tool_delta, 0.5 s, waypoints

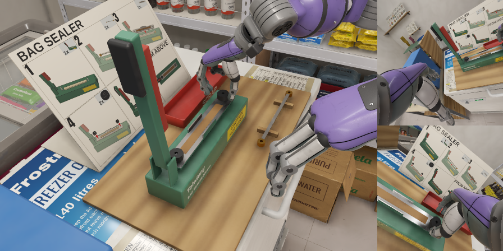R 43 450 637, 0 100 0, -87 0 50, 44, tips 19 14 125, 24 72 125, 6 73 125, -10 40 66. L 140 282 237, 0 100 0, 99 0 -13, 96, tips 15 12 123, 21 -106 124, 4 -106 125, -13 -107 122. Camera 556, -4 66 75, 100 6 0

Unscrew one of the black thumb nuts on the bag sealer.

R502488501500500500491t496509499i500500500m500499500r500500499 L502499500500500500500
